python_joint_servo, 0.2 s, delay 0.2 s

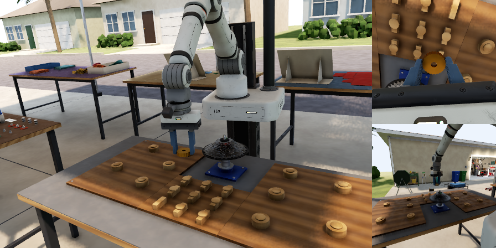R joints -1 43 88 0 48 -7, 667 11 143, 1 0 -100, 14 -99 0, 42. Torso joints 578. Base. Camera 1446 383 514, -86 -40 -32, -39 92 -9
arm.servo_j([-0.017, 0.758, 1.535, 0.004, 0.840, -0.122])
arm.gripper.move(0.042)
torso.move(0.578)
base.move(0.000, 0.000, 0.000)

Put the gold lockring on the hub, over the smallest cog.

arm.servo_j([-0.100, 0.560, 1.852, 0.006, 0.727, -0.271])
arm.gripper.move(0.033)
